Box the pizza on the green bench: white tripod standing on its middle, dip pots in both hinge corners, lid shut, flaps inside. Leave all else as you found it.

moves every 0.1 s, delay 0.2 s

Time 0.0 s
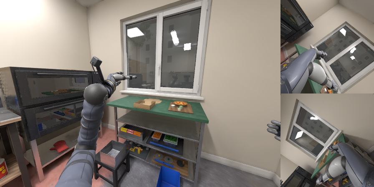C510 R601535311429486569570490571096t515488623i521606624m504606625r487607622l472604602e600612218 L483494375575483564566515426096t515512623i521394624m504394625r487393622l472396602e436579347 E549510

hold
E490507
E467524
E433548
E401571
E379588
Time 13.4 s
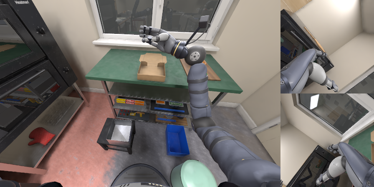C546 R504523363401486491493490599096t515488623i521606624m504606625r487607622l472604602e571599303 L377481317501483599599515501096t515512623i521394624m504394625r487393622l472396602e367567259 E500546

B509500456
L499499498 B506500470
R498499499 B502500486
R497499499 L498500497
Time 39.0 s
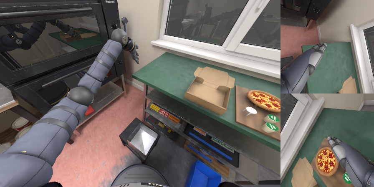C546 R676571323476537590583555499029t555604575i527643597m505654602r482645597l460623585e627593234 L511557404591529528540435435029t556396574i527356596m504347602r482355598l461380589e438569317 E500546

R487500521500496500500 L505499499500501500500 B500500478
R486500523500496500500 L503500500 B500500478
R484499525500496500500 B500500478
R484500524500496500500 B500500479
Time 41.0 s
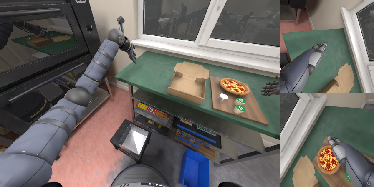C546 R654571354460537584582555514029t555604575i527643597m505654602r482645597l460623585e633581243 L506556404591529530542435436029t556396574i527356596m504347602r482355598l461380589e436570317 E500546

R499500501 L502500500 B500500497
R499499501 L503500500 B500500495
R498499502500499500500 L504500500500501500500 B500500494
R497500503 L504500499 B500500494
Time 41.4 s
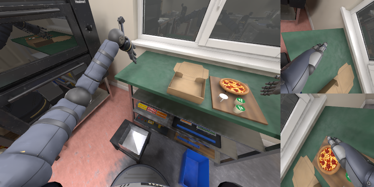C546 R654571354460537584582555514029t555604575i527643597m505654602r482645597l460623585e633581243 L507557404591529530542435436029t556396574i527356596m504347602r482355598l461380589e436570317 E500546

R495500505500499500500 L503499499 B500500493
R494500506500499500500 L503500500 B500500491
R494500507500499500500 L503500500500501500500 B500500490
R493500508500498500500 L503500500 B500500489
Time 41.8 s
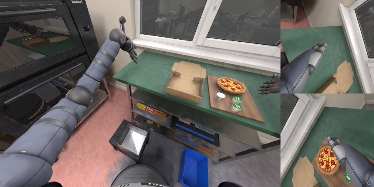C546 R652571357459537583582555516029t555604575i527643597m505654602r482645597l460623585e633580245 L509557404591529529541435436029t556396574i527356596m504347602r482355598l461380589e437570317 E500546

R491500510500498500500 L502499500 B500500488
R490499511500498500500 L502500500 B500500487
R489499512500498500500 L503500500 B500500487
R488500513500497500500 L503500500 B500500486
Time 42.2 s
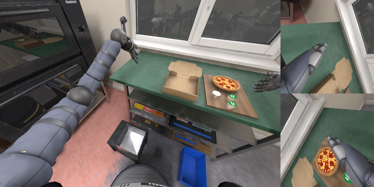C546 R648571360457537582581556518029t555604575i527643597m505654602r482645597l460623585e634578246 L510556404591529529541435436029t556396574i527356596m504347602r482355598l461380589e438570317 E500546

R487500513500497500500 L503499499500501500500 B500500484
R487500513500497500500 L503500499 B500500483
R486500514500497500500 L503500499 B500500482
R484500515500497500500 L502500500 B500500482
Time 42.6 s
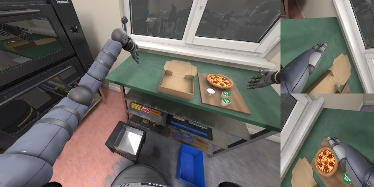C546 R642571366453538580580556521029t555604575i527643597m505654602r482645597l460623585e634575250 L511556404592529528540435435029t556396574i527356596m504347602r482355598l461380589e439569317 E500546

R482500516500497500500 L502500500 B500500481
R481500517500497500500 L502500500500501500500 B500500480
R481499518500496500500 L502500500 B500500479
R480499518500496500500 L502499500 B500500479
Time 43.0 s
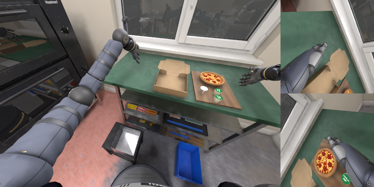C546 R635571373449538578579556525029t555604575i527643597m505654602r482645597l460623585e633576257 L512557404592529527540435435029t556396574i527356596m504347602r482355598l461380589e440569317 E500546

R478500518500496500500 B500500479
R477500519501496500500 L501500500 B500500478
R477500519501496500500e492502519 L501500500 B500500477
R476500518500496500500 L502500499 B500500477
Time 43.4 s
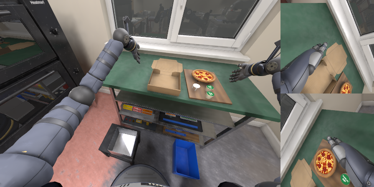C546 R624571382444537574577555531029t555604575i527643597m505654602r482645597l460623585e628578268 L513556404592529527540435435029t556396574i527356596m504347602r482355598l461380589e439569317 E500546

R475499518500496500500 L502500499 B500500476
R474499518500495500500 L501500500500501500500 B500500476
R474500518500495500500 L501500500 B500500476
R473500518500496500500 B500500476
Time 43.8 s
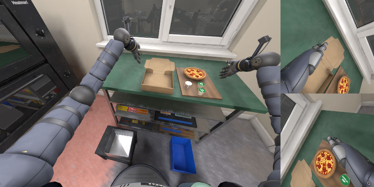C546 R614571389440537570575555535029t555604575i527643597m505654602r482645597l460623585e624579276 L514556404592529527539435435029t556396574i527356596m504347602r482355598l461380589e441569318 E500546

R472500518500496500500 B500500475
R471500517500495500500 L501500500 B500500475
R471500517500495500500 B500500475
R470500517500495500500e486497518 B500500475
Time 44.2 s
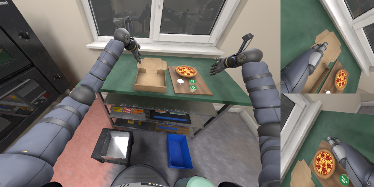C546 R601571397435538566573555541029t555604575i527643597m505654602r482645597l460623585e618580285 L514556404592529526539435435029t556396574i527356596m504347602r482355598l461380589e441569318 E500546

R470499516500495500500 B500500475
R469499515500496500500 L499500499 B500500476
R469500515500496500500 B500500476
R469500515500495500500 L499499500 B500500476
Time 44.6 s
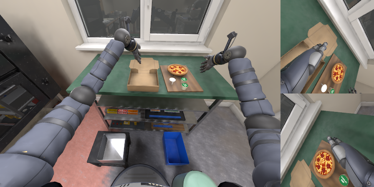C546 R586571405430538560569556546029t555604575i527643597m505654602r482645597l460623585e610579294 L514557404592529526539435435029t556396574i527356596m504347602r482355598l461380589e440569317 E500546

R470500514500495500500 B500500476
R470499513501495500500 B500500476
R469500512501496500500 L499500500 B500500477
R470499511500496500500 L498500500 B500500478
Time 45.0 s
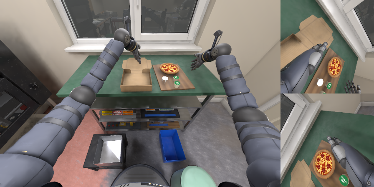C546 R572571411425537555565555552029t555604575i527643597m505654602r482645597l460623585e602578301 L514557404592529526539435435029t556396574i527356596m504347602r482355598l461380589e440569317 E500546

R469500511500495500500 L497500500 B500500478
R470500510500496500500 L498500500500499500500 B500500478
R472500509500496500500 L499500500 B500500479
R472499508500496500500e486494510 L499500499 B500500480
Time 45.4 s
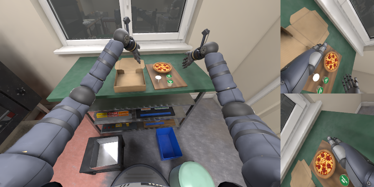C546 R561572415422537550562555555029t555604575i527643597m505654602r482645597l460623585e595577305 L513557404592529527540435435029t556396574i527356596m504347602r482355598l461380589e441569317 E500546

R472500508500496500500e486493511 L498500499 B500500481
R473499507500496500500 L497500500 B500500481
R473500506500496500500 L497499500 B500500482
R475500506500497500500 L498499500 B500500483
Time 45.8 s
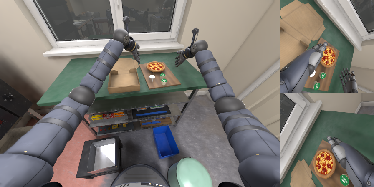C546 R548571418419538545559555559029t555604575i527643597m505654602r482645597l460623585e589574310 L513557404592529527540435435029t556396574i527356596m504347602r482355598l461380589e440569317 E500546

R476499506500497500500 L498500500 B500500484
R477499505500497500500 L497500500500499500500 B500500485
R478500504500497500500 L497500500 B500500486
R479500504500497500500 L497500500 B500500486
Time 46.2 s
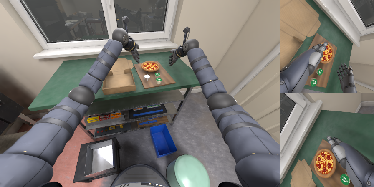C546 R536571421417537540555555562029t555604575i527643597m505654602r482645597l460623585e581573314 L511556404591529528540435435029t556396574i527356596m504347602r482355598l461380589e439569317 E500546

R481500503500497500500 B500500487
R482500503500497500500 L498499500 B500500489
R483499503500498500500 L497499500500499500500 B500500490
R483499502500498500500 L496500500 B500500491
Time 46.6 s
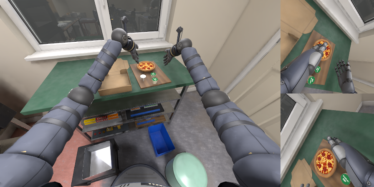C546 R529571422415538537552556565029t555604575i527643597m505654602r482645597l460623585e576571315 L511556404591529528540435435029t556396574i527356596m504347602r482355598l461380589e439569317 E500546

R486500501500498500500 L496500499 B500500492
R487500501500498500500 L496500500 B500500494
R489500501 L497500500 B500500494
R490500501500499500500 L497500500500499500500 B500500495
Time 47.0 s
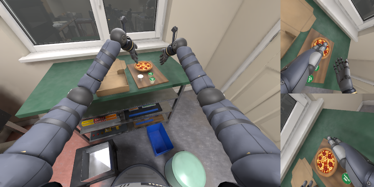C546 R522571423414537534550556566029t555604575i527643597m505654602r482645597l460623585e572569317 L509556404591529529541435436029t556396574i527356596m504347602r482355598l461380589e438570317 E500546

R493500501500499500500 L497500500
R494499501500499500500 L496500500 B500500498
R494500501500499500500 L495500500
R495500500 L497500500500499500500
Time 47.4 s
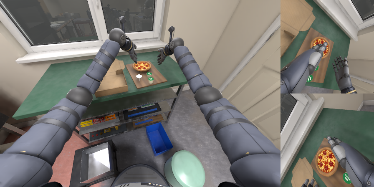C546 R518571423413537533549556567029t555604575i527643597m505654602r482645597l460623585e569568317 L507556404591529530542435436029t556396574i527356596m504347602r482355598l461380589e437570317 E500546

R497500500 L498500500
hold
hold
R499500500 L499499499
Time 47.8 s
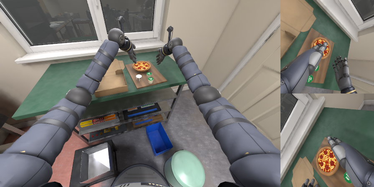C546 R517571423413537532549556567029t555604575i527643597m505654602r482645597l460623585e568568318 L506556404591529530542435436029t556396574i527356596m504347602r482355598l461380589e436570317 E500546

hold
hold
hold
R500500502500500501500 L496503506
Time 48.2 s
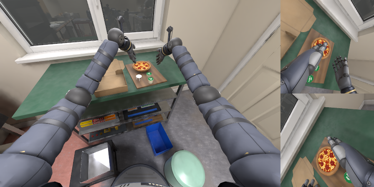C546 R517571423413537532549556567029t555604575i527643597m505654602r482645597l460623585e568568318 L506556404591529530542435436029t556396574i527356596m504347602r482355598l461380589e436570317 E500546

R500500504500500502500 L492507513501499500500
R499499507500500503500 L486512521502498500500
R498499508500499504500 L481517528502497500500
R498499509500499505500 L479519532502496500500
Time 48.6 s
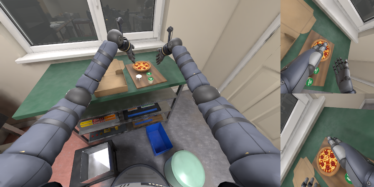C546 R517571425412535532547557567029t555604575i527643597m505654602r482645597l460623585e566567318 L503559410590529532543436436029t556396574i527356596m504347602r482355598l461380589e436570317 E500546

R499499509500500505500 L479518533502496500500
R499499508500500504500 L481516529502497500500
R499499507500500503500 L485512524502497500500
R500500505500500502500 L489509517
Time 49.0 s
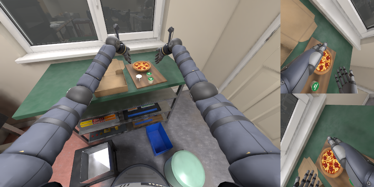C546 R516570429409529531542560568029t555604575i527643597m505654602r482645597l460623585e562562319 L494567423589528537546438436029t556396574i527356596m504347602r482355598l461380589e438567318 E500546

R500499503 L493505511501498500500
R500499501500500501500 L496503505
hold
hold
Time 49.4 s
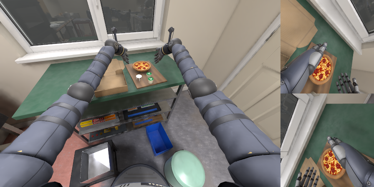C546 R516570430409526531541561568029t555604575i527643597m505654602r482645597l460623585e560560320 L490570429588527539547439437029t556396574i527356596m504347602r482355598l461380589e441565318 E500546

L500499500
hold
R499501500 L501500500
R497507500 L504506500
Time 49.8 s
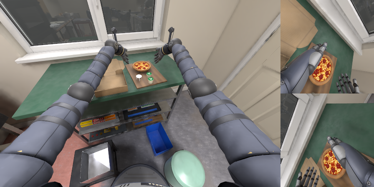C546 R516570430409526531541561568029t555604575i527643597m505654602r482645597l460623585e560560320 L490570429588527539548439437029t556396574i527356596m504347602r482355598l461380589e441564318 E500546

R494513500 L506513500
R492518500 L508519500
R491520500 L509520501
R491518500 L508517501
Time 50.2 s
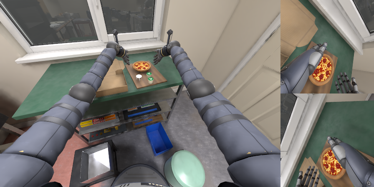C546 R514575430409527531541561568029t555604575i527643597m505654602r482645597l460623585e559562319 L492575429588527539547439437029t556396574i527356596m504347602r482355598l461380589e442567318 E500546

R493514499 L507514500
R494507499 L507508500
R493503499 L507503500
R493501500 L506500500
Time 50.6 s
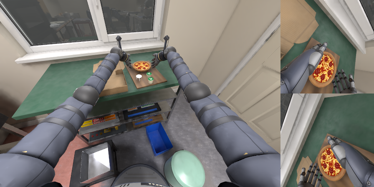C546 R510581430409526531541561568029t555604575i527643597m505654602r482645597l460623585e557565319 L496582430588527539547439437029t556396574i527356596m504347602r482355598l461380589e445569318 E500546

R493500500 L506500500
R493499499 L507499500
R494500499 L508499500
R493499499r499500500l500500499 L508499500500500499500l500498497
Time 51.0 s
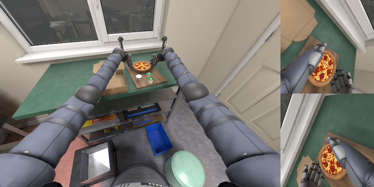C546 R507582430409527531541561568029t555604575i527643597m505654602r483646596l460623585e555565319 L499582430588528540548439437029t556396574i527356596m504347602r482355598l460378587e447568318 E500546

R491499499 L508499500l500499497
Rl500498502 L507499500l500499498
Rl500499501 Ll499500498
Rr499497504l500499502
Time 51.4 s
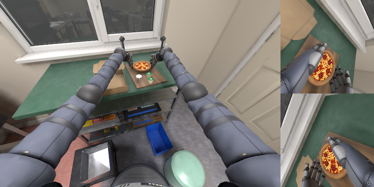C546 R506582430409528531542560568030t555604575i527643597m505654601r482648593l460625582e554564319 L500582430587528540548439437029t556396574i527356596m504347602r482354597l461376585e449567318 E500546

R495499499499499502500r499496504l500498502 Ll499500498
Rr499496505l500498503 Ll500503501
Rr500495505l500497504 L504500499l499500498
Rr500494506 Ll499501499
